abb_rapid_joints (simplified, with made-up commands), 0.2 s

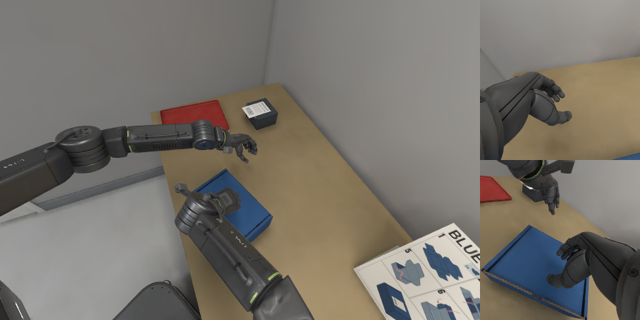R joints 86 26 -103 108 44 -70 110, 517 -8 982, 1 26 -97, 98 -19 -4, 40, tips 13 13 104, 17 66 105, 4 66 105, -10 67 102, -23 68 92. L joints 70 19 -78 56 59 -33 53, 717 42 971, 12 -46 -88, -99 -2 -13, 28, tips 13 -19 104, 18 -59 105, 3 -60 105, -11 -61 102, -23 -62 92. Torso joints 788. Base. Camera 343 -215 1571, 46 37 -81, 65 -76 2
T_ROB_R: MoveAbsJ [86.1,26.4,-103.0,108.0,43.9,-70.2,110.1], v10, fine, tool0;
T_ROB_R: g_MoveTo 40.0;
T_ROB_R: Set_thumb [12.9,13.2,104.0];
T_ROB_R: Set_index [17.5,65.8,104.9];
T_ROB_R: Set_middle [3.5,65.8,105.1];
T_ROB_R: Set_ring [-10.2,66.5,102.0];
T_ROB_R: Set_little [-23.4,67.6,91.9];
T_ROB_L: MoveAbsJ [69.6,19.2,-78.2,56.3,58.7,-32.9,52.8], v10, fine, tool0;
T_ROB_L: g_MoveTo 28.1;
T_ROB_L: Set_thumb [12.8,-19.1,104.4];
T_ROB_L: Set_index [17.7,-59.5,105.1];
T_ROB_L: Set_middle [3.3,-60.0,105.0];
T_ROB_L: Set_ring [-10.5,-60.5,102.5];
T_ROB_L: Set_little [-22.9,-61.9,92.0];
Set_torso [788.3];
Set_base [0.0,0.0,0.0];

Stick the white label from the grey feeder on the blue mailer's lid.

T_ROB_R: MoveAbsJ [86.0,26.0,-103.1,107.2,44.2,-69.9,109.8], v200, fine, tool0;
T_ROB_R: Set_thumb [13.0,12.9,104.1];
T_ROB_R: Set_index [17.4,65.9,104.9];
T_ROB_R: Set_middle [3.6,66.0,105.1];
T_ROB_R: Set_ring [-10.3,66.3,102.0];
T_ROB_R: Set_little [-23.4,67.5,91.9];
T_ROB_L: MoveAbsJ [69.6,18.9,-78.1,55.4,59.5,-32.7,51.9], v200, fine, tool0;
T_ROB_L: g_MoveTo 28.2;
T_ROB_L: Set_thumb [13.0,-19.4,104.5];
T_ROB_L: Set_index [17.7,-59.7,105.1];
T_ROB_L: Set_middle [3.3,-60.1,105.0];
T_ROB_L: Set_ring [-10.5,-60.4,102.5];
T_ROB_L: Set_little [-22.8,-61.7,92.0];
Set_base [28.7,24.3,-1.7];
